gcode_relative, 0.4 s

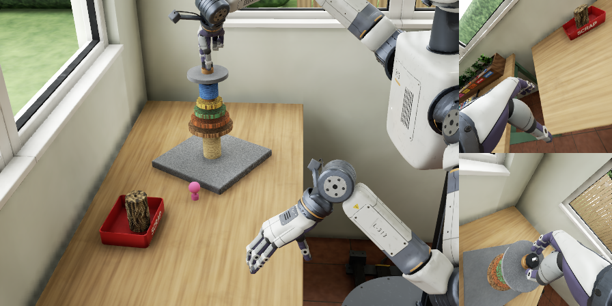R 593 -350 343, -1 0 -100, 4 -100 0, 40, tips 14 19 125, 24 74 126, 6 75 125, -10 42 59, -22 41 53. L 491 321 162, 0 0 -100, -100 0 0, 96, tips 15 12 123, 21 -106 124, 4 -106 125, -13 -107 122, -28 -104 102. Base. Camera 658 1204 958, -7 -86 -51, -99 10 -3

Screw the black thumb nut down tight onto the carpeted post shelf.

T1 G91 G1 X0.4 Y0.4 Z0.5 A0.1 B-0.2 C47.7 S41.0
T1 M100 (thumb) 0.9 -0.6 0.0
T1 M100 (middle) 0.0 -1.0 0.0
T1 M100 (ring) 0.1 -0.5 3.2
T1 M100 (little) -0.2 0.1 3.0
